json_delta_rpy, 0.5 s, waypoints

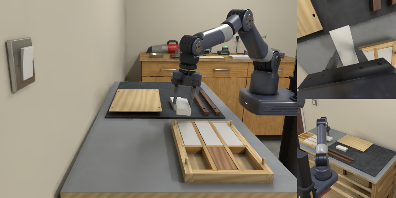R 556 404 99, 9 -5 -99, -100 1 -9, 52. Base. Camera 713 1479 409, -2 -96 -27, -100 2 1

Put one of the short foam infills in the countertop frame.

{"arm": {"position": {"x": 0.4, "y": -0.2, "z": 0.0}, "grip": 0.44}, "base": {"forward": -3.7, "left": 154.3, "turn_left": 0.0}}
